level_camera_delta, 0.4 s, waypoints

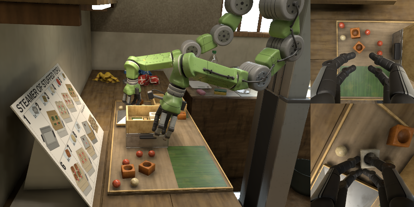R -109 551 1472, -2 98 18, 77 -10 63, 6, tips 18 -11 147, 18 11 147, -18 7 147, -18 -7 147. L 35 427 892, -29 96 -3, -10 1 100, 31, tips 18 23 146, 18 -24 146, -18 -23 147, -18 23 147. Base. Camera 1369, 1 34 94, 100 -4 0

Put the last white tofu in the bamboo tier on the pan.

R500486496499498500494t500504499i500495498m500498499r500503499 L500500500t500500500i500500500m500500500r500500500 B500500500
